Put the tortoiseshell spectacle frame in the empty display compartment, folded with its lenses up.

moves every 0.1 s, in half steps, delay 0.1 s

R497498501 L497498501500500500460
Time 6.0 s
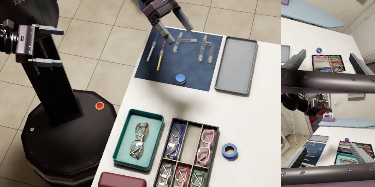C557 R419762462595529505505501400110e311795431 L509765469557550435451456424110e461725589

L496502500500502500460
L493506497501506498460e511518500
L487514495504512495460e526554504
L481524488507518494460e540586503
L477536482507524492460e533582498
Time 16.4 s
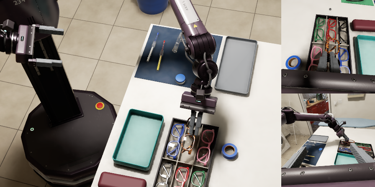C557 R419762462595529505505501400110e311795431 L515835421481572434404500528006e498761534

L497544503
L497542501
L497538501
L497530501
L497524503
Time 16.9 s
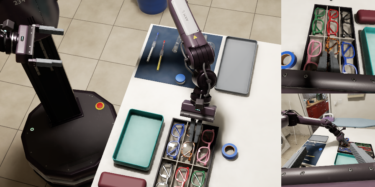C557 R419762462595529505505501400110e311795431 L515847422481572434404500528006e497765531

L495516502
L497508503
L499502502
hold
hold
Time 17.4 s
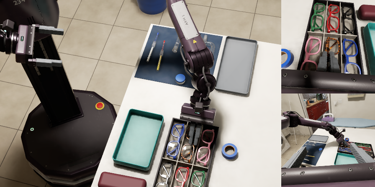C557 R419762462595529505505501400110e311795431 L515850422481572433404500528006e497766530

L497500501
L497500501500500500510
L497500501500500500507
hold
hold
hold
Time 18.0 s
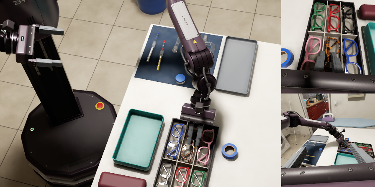C557 R419762462595529505505501400110e311795431 L515851422481572433404500528016e497766530

L497488501
L497480503
L496466505
L496454511
L492442525
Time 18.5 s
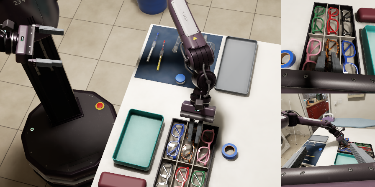C557 R419762462595529505505501400110e311795431 L515844423481572433404500528013e497763533

L488436541
L485434554
L484434562
L484438562
L483444558
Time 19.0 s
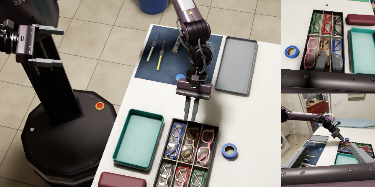C557 R419762462595529505505501400110e311795431 L511827437481572433404500528013e495754551

L486452546
L488464536
L492476525
L494482515
L496490509
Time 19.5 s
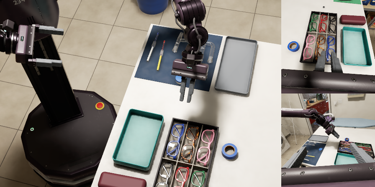C557 R419762462595529505505501400110e311795431 L509818446481572433404500528013e492749560

hold
hold
hold
hold
hold
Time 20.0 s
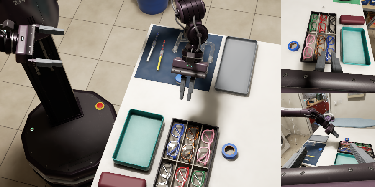C557 R419762462595529505505501400110e311795431 L509818446481572433404500528013e492749561

hold
hold
hold
hold
hold
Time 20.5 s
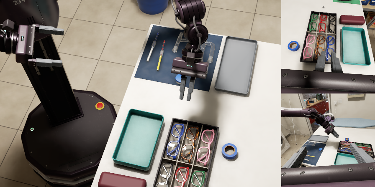C557 R419762462595529505505501400110e311795431 L509818446481572433404500528013e492749561

done
